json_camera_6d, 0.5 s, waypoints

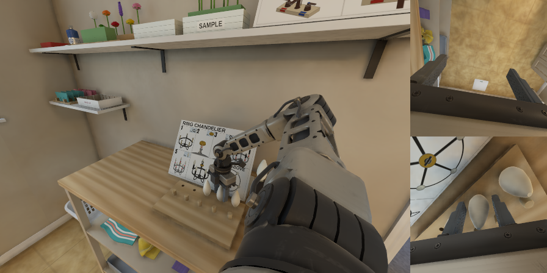R 65 239 675, -1 91 40, 53 35 -78, 47. L -347 46 39, 0 91 41, -47 36 -81, 110. Base. Head -62 24. Camera 1385, 0 -91 -41
{"right": {"position": [0.065, 0.239, 0.675], "rotation": [0.850, -0.206, 0.485, 0.527, 0.348, -0.775], "gripper": 0.047}, "left": {"position": [-0.347, 0.046, 0.039], "rotation": [0.884, 0.190, -0.428, -0.468, 0.360, -0.807], "gripper": 0.110}, "base": [0.000, 0.000, 0.000], "head": [-1.083, 0.418]}

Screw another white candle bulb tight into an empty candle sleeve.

{"right": {"position": [0.065, 0.239, 0.675], "rotation": [0.850, -0.210, 0.483, 0.527, 0.355, -0.772], "gripper": 0.030}, "left": {"position": [-0.347, 0.046, 0.039], "rotation": [0.884, 0.190, -0.428, -0.468, 0.360, -0.807], "gripper": 0.110}, "base": [0.000, 0.000, 0.000], "head": [-1.082, 0.418]}
